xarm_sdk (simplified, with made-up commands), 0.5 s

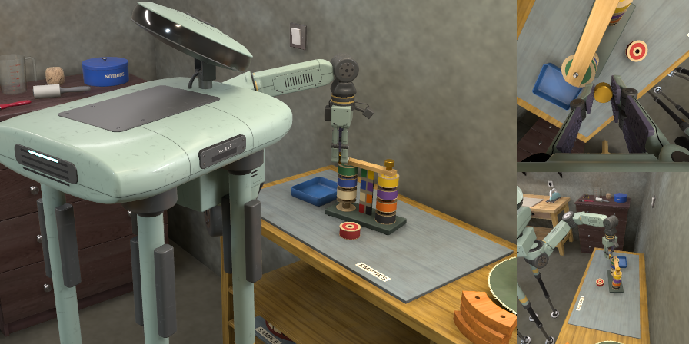R 708 8 209, 1 0 -100, -90 -43 -1, 25. Base. Camera -832 -916 866, 73 58 -37, 62 -79 0
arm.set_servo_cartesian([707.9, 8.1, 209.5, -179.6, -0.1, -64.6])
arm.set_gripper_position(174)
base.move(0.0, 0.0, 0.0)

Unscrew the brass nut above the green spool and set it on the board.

arm.set_servo_cartesian([635.0, 7.6, 113.5, -180.1, -0.3, -119.0])
arm.set_gripper_position(135)
base.move(0.2, -0.1, 0.0)
